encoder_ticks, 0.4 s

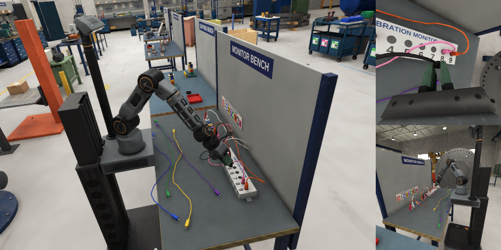R joints 33 33 109 -83 -3 24, 529 -291 136, 54 -29 -79, 31 -80 51, 13. Torso joints 573. Base. Camera 234 -1137 853, 12 86 -49, 98 -18 -8
2420,2429,3287,1103,2018,2318,13,573,0,0,2048

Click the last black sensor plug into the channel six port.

2427,2496,3231,1093,1907,2488,0,573,0,0,2048
